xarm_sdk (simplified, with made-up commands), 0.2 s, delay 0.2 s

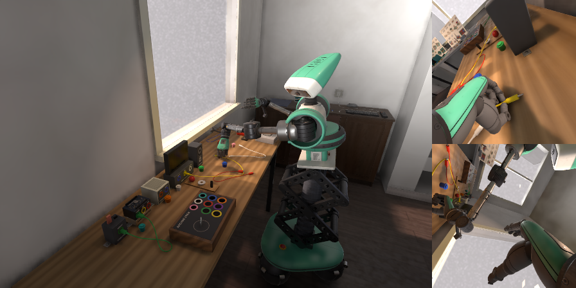R 519 -213 295, 85 52 -13, -45 82 35, 96, tips 15 -12 123, 21 106 124, 4 106 125, -13 107 122, -28 104 102. L 577 55 -5, 3 1 -100, 21 -98 0, 0, tips 18 -37 105, 19 -54 106, 6 -43 73, -10 -40 65, -21 -39 59. Base. Camera -21 1359 746, 40 -82 -41, -90 -44 0
right.set_servo_cartesian([518.6, -213.1, 294.8, 109.9, 68.0, 140.0])
right.set_gripper_position(850)
right.move_thumb(15.0, -12.1, 123.0)
right.move_index(21.1, 105.7, 124.2)
right.move_middle(4.0, 106.4, 125.3)
right.move_ring(-12.5, 106.8, 121.6)
right.move_little(-28.1, 104.4, 102.2)
left.set_servo_cartesian([577.1, 55.3, -5.5, -179.8, -1.7, 12.1])
left.set_gripper_position(0)
left.move_thumb(17.6, -37.3, 105.4)
left.move_index(19.0, -53.9, 106.3)
left.move_middle(6.3, -43.4, 73.0)
left.move_ring(-9.9, -40.2, 65.2)
left.move_little(-21.4, -39.2, 58.7)
base.move(0.0, 0.0, 0.0)

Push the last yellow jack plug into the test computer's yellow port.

right.set_servo_cartesian([519.0, -213.2, 294.8, 109.9, 68.0, 140.0])
right.move_thumb(14.9, -12.0, 123.1)
right.move_index(21.1, 105.6, 124.3)
right.move_middle(3.9, 106.3, 125.3)
right.move_ring(-12.6, 106.7, 121.6)
right.move_little(-28.2, 104.3, 102.2)
left.set_servo_cartesian([573.6, 55.8, 20.6, -180.9, -1.1, 11.1])
left.move_thumb(18.5, -45.4, 101.7)
left.move_index(20.9, -45.6, 102.7)
left.move_middle(6.4, -43.4, 68.8)
left.move_ring(-9.8, -40.2, 60.9)
left.move_little(-19.9, -39.2, 54.5)
base.move(0.1, 0.0, 0.0)
